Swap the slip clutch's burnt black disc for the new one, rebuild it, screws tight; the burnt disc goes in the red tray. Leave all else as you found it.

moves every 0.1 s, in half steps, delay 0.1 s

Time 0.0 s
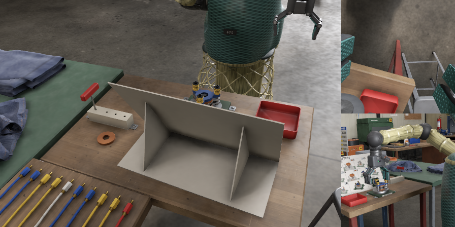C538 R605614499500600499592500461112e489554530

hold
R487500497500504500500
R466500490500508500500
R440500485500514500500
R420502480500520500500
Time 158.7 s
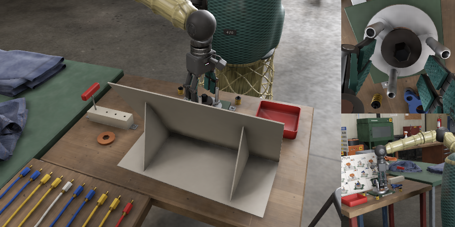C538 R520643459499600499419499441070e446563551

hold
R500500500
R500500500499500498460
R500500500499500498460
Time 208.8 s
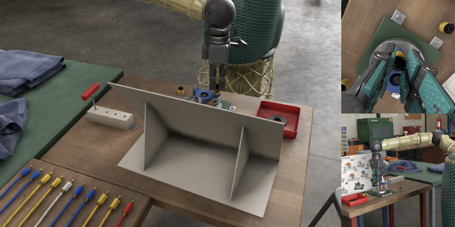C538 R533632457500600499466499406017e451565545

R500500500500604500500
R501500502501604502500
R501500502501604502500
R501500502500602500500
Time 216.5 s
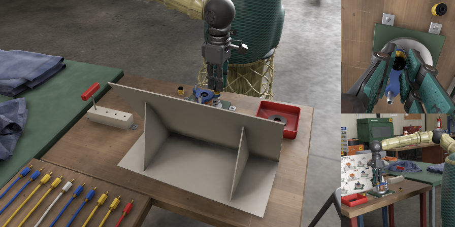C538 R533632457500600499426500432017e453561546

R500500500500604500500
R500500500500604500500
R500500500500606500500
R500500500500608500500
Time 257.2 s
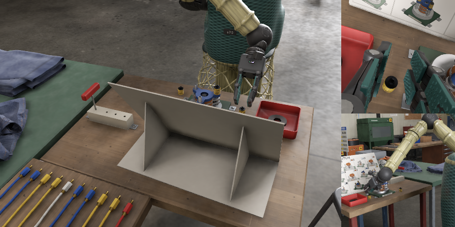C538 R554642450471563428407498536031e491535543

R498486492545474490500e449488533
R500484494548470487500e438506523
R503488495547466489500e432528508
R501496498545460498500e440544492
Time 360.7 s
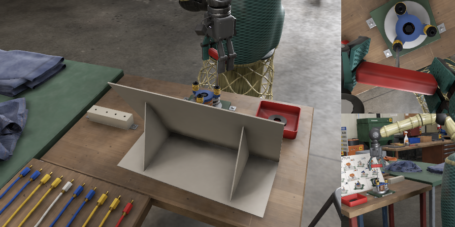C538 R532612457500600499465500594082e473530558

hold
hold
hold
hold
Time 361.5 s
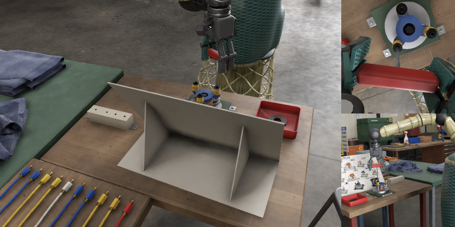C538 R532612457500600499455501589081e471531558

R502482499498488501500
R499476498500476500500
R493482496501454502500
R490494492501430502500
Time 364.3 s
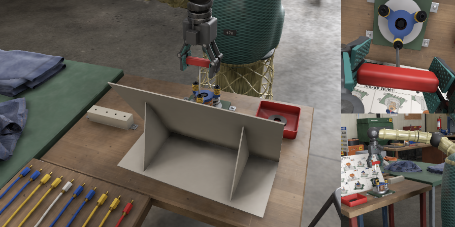C538 R518609446500600500584500446081e450571543

R501502504
R504504505
R503504503
hold
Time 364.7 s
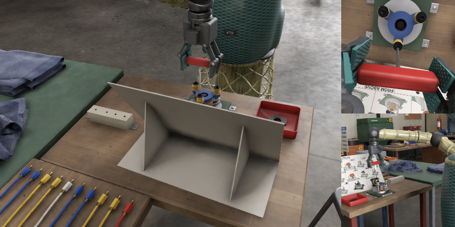C538 R518610447500600500584500446081e450571543

R500502500
R500502500
R500504500
R500504500
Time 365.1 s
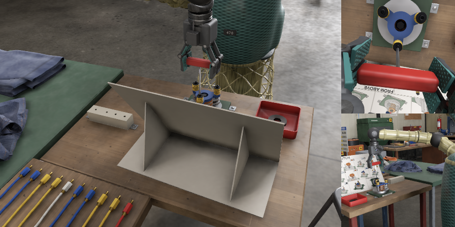C538 R518611447500600500584500446081e449571543

R500504500
R500504500
hold
hold
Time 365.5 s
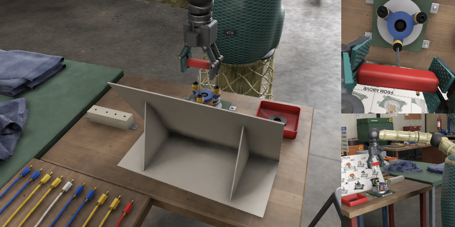C538 R518612447500600500584500446081e449572543

R502500499500542500500
R502500499501584502500
R501500498501596502500
R499500498501596502500
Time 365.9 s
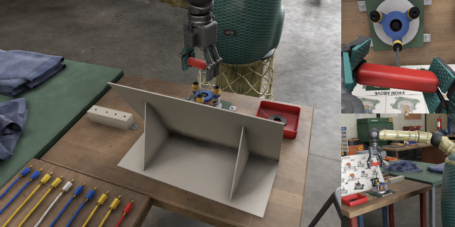C538 R518612447500600500556500417081e451568544

R499500498498596501500
R500500500498598501500
R499500498501598502500
R499500498500598500500e508480506
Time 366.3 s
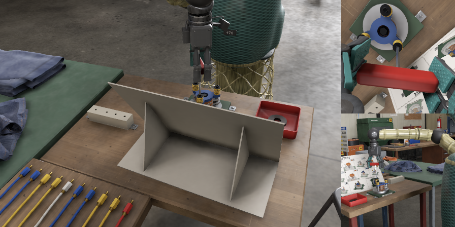C538 R518612446500600499485499401081e453562546

R499500498500598500500
R498500499500598500500
R499500498501598502500
R500500500501598502500
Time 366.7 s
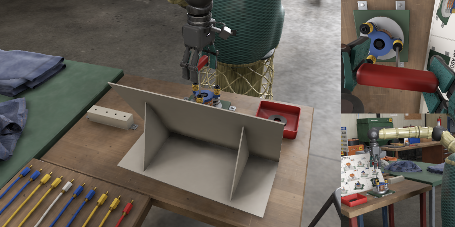C538 R518612446500600500422500437081e455557547

R498500501498598501500
R498500501498592501500
R498500501501566502500
R499500498501536502500
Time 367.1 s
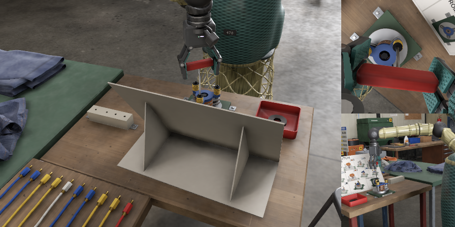C538 R517612446500600499400500502081e458551550

R499500498500522500500
R499500498500518500500
R500500500500518500500
R500500500499520502500
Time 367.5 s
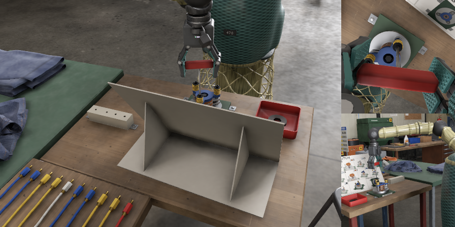C538 R517612446500600500402500518081e459549550

R500500500500520500500
R499500498500520500500
R499500498500520500500
R500500500501520502500
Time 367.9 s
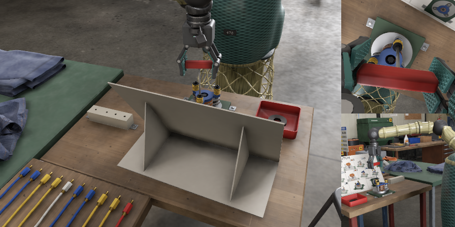C538 R517612446500600500405501532081e459548551

R500500500501520502500
R500500500500518500500
R498500501500518500500
R500500500500520500500
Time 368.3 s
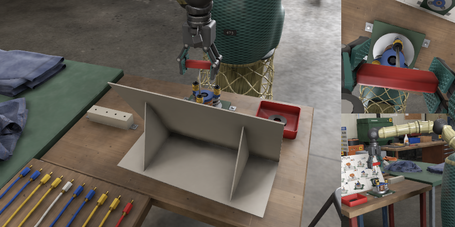C538 R517612446500600500410500545081e460547551

R500500500500520500500
R500500500498520501500
R500500500498520501500
R500500500500520500500
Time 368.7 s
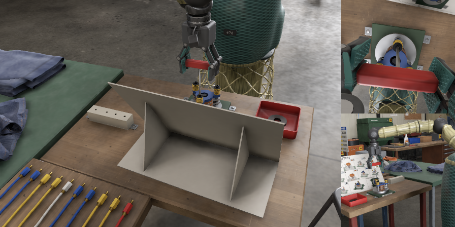C538 R517612446500600499419500558081e461545552

R500500500500520500500
R500500500500520500500
R498500501500520500500
R500500500500520500500
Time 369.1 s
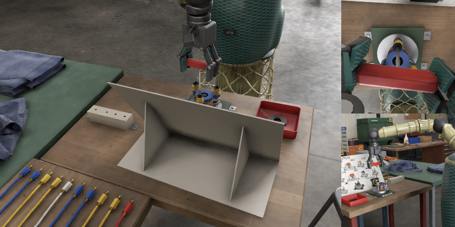C538 R517612446500600499426500568081e462544552

R500500500500520500500
R500500500500520500500
R500500500500520500500
R500500500500520500500
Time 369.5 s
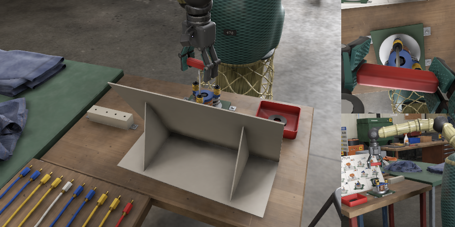C538 R517612446500600500437500577081e464542552

R500500500500520500500
R500500500498520501500
R500500500498520501500
R500500500500520500500
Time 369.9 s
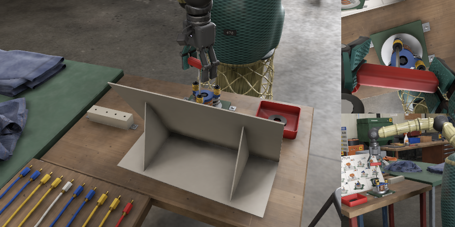C538 R517612446500600499449501586081e465540553

R500500500500520500500
R498500501500520500500
R498500501500520500500
R498500501500520500500
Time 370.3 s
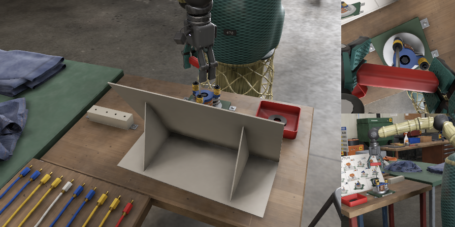C538 R517612446500600500462500592081e466539554

R498500501500520500500
R500500500498520501500
R500500500498520501500
R498500501500520500500
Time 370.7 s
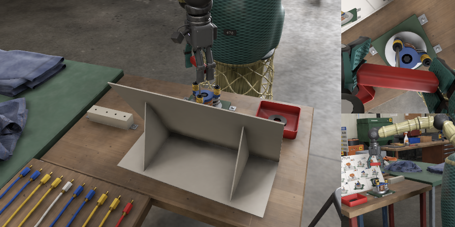C538 R517612446500600499475501597081e467537554

R498500499500520500500
R498500501500520500500
R500500500498516501500
R500500500498510501500
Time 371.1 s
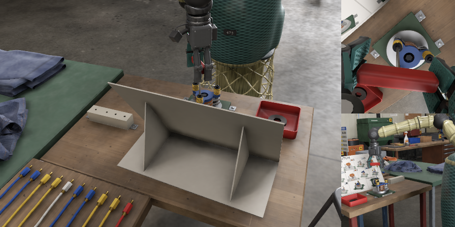C538 R517612446500600499487501599081e469536554

R499500498500508500500
R499500498500508500500
R500500500498510501500
R498500501498510501500
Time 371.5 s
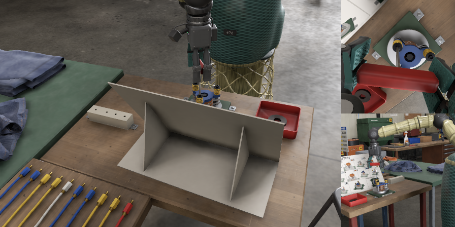C538 R517612446500600500491500600081e469536554

R498500501498514501500
R498500501498518501500
R500500500500520500500
R499500498500520500500
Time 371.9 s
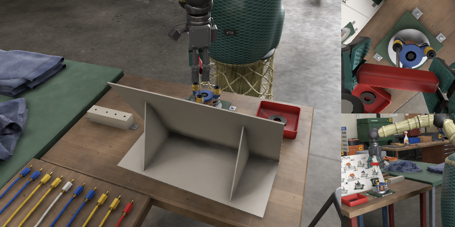C538 R517612447500600499501501600081e471535555

R500500500498520501500
R498500501498522501500
R498500501498522501500
R498500499498520501500
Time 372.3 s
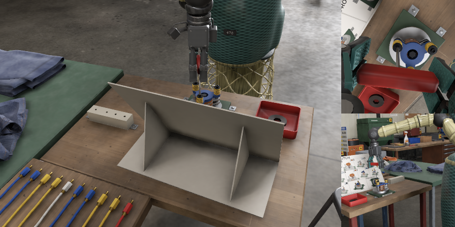C538 R517612447500600500516500599081e472533555

R499500498498520501500
R499500498498520501500
R500500500498522501500
R500498500498522501500
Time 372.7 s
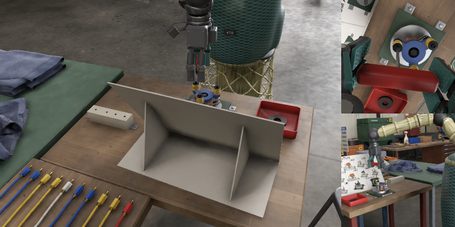C538 R517612447500600500528500596081e474532556

R498498499498520501500
R498498499498520501500
R498498501498522501500
R498500501498520501500
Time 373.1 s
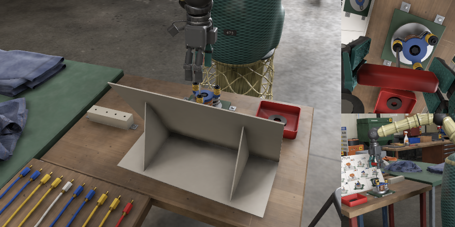C538 R517612447500600500541500591081e476530556

R500500500498512501500
hold
R499500498498504501500
hold
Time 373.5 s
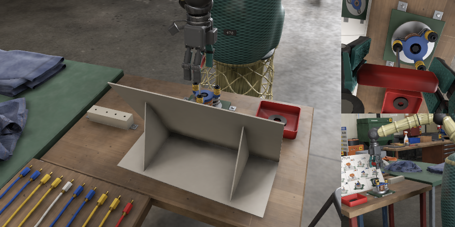C538 R517612447500600500547500588081e476530556

R498500499498504501500
R498500501498506501500
R498500501498510501500
R500500500498512501500
R499500498498512501500
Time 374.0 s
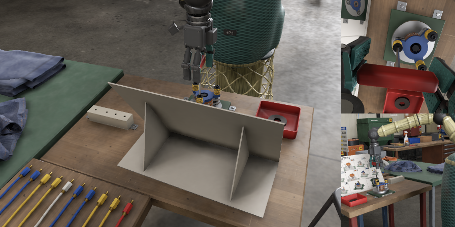C538 R517612447500600500550500587081e477529556

R499500498498512501500
R498500501498512501500
R498500501498514501500
R500500500498514501500
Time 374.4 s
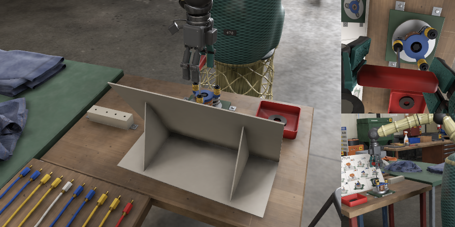C538 R517612447500600499555500583082e477529557

R500500500501512502500
R500500500500500500500
hold
hold
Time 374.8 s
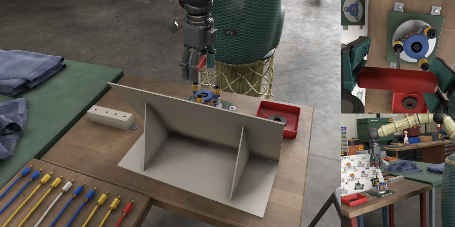C538 R517612447500600499557501582082e478528557

hold
hold
R502500499500494500500
R502498499500488500500
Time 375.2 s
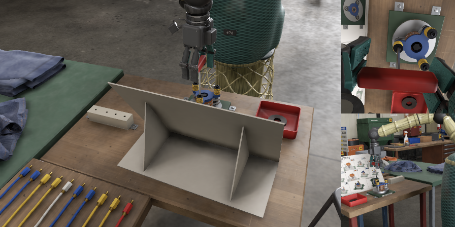C538 R517612447500600499556501583082e478529557

R502496499500490500500
R500490500
R492478502499492498500
R480472503499480498500
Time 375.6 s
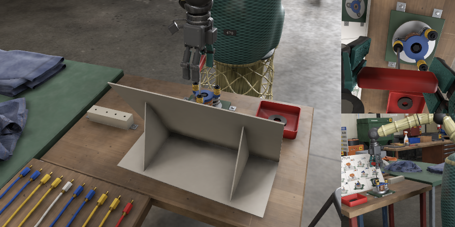C538 R517610447500600500551501586082e476529557

R456480506500458500500
R436494507500436500500
R423504506500424500500
R417510508500418500500
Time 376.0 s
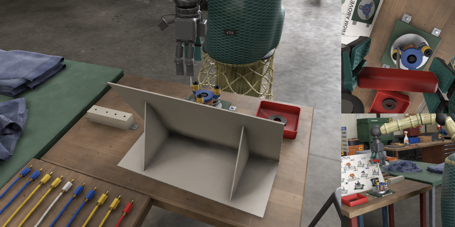C538 R504607448500600499508501600082e464534560

R418514510500418500500
R420514509500418500500
R420514509501418502500
R420516509501418502500
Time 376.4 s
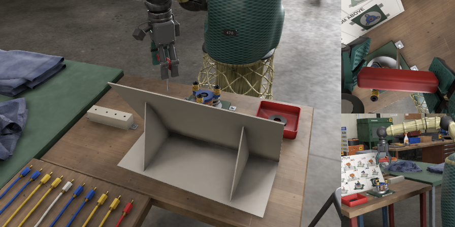C538 R485611450500600499447501585082e448544564

R420514509500420500500
R420514509500418500500
R419514507501418502500
R419514507501418502500
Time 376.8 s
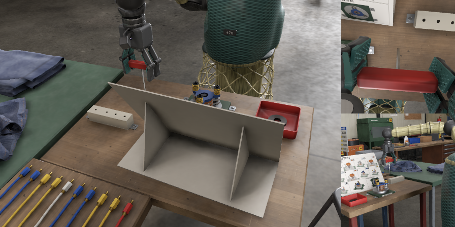C538 R467614452500600499407501537082e437554568

R420516509500418500500
R418514510500418500500
R418514510501420502500
R422514509501418502500
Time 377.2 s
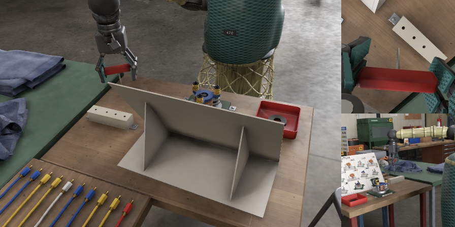C538 R449617454500600500403500476082e428562572

R421516507501418502500
R423514506500422500500
R434514508500434500500
R452512507499450502500
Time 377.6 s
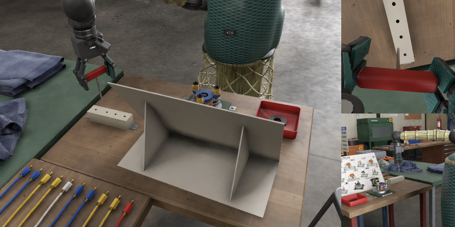C538 R432621456501600500432500427082e422570575

R474514503501472502500
R492518500500488500500
hold
R501502502
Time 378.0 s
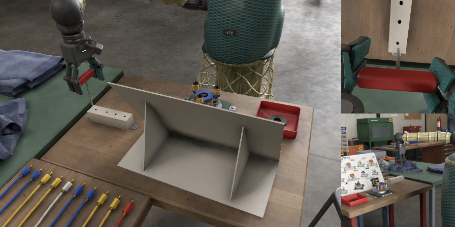C538 R428624456500600500443500418082e421572576

hold
hold
R506504498
R510508497
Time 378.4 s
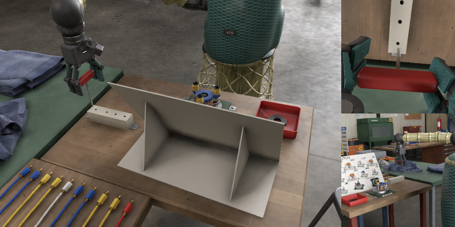C538 R428625456500600499443500418082e421572576

R512510497
R512508497
R506506500
R502504501
